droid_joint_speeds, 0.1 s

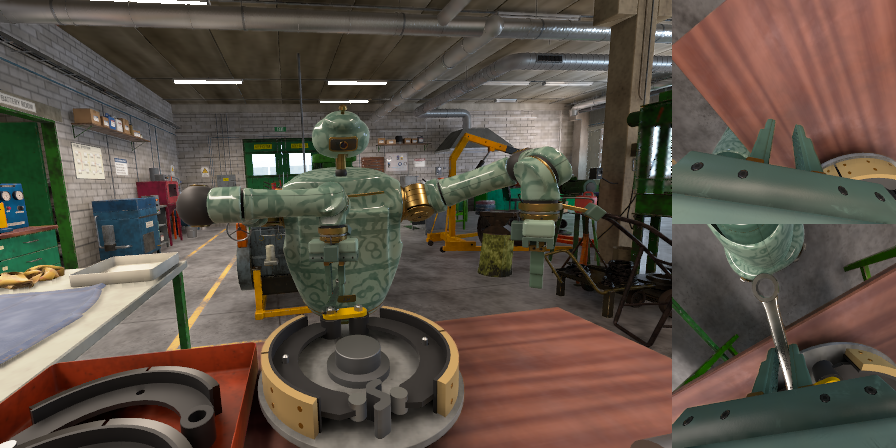R joints 112 21 -91 122 -119 107 78, 389 -39 104, 2 1 -100, 20 98 1, 16. L joints 141 57 -125 98 -103 102 -124, 525 351 152, -1 0 -100, 80 -59 -1, 26. Torso joints 204. Base. Camera 1091 -60 358, -99 4 -14, 5 100 -4

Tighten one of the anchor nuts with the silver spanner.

[-0.02, -0.05, 0.02, -0.03, -0.01, 0.03, 0.17, 1.00, 0.00, 0.00, 0.00, 0.00, 0.00, 0.00, 0.00, 0.77, 0.000, 0.000, 0.000, 0.00]
